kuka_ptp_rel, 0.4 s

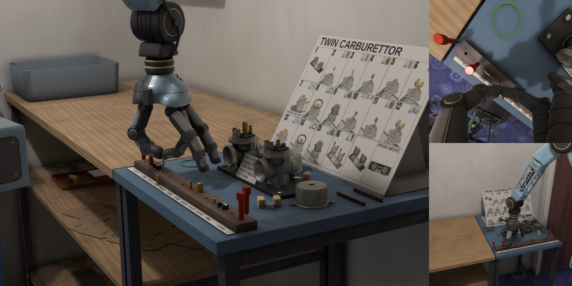R joints -31 40 -9 112 12 29 74, 619 247 850, 0 0 -100, 49 -87 0, 0, tips 0 -13 158, 30 103 172, 0 8 160, -30 102 172. Torso joints 510. Base. Camera -172 -953 1232, 59 77 -24, 79 -62 -3

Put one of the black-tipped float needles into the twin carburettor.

PTP_REL {A1 4.47, A2 -4.93, A3 3.42, A4 -3.25, A5 -7.02, A6 8.36, A7 -15.86}
GRIP(0.6)
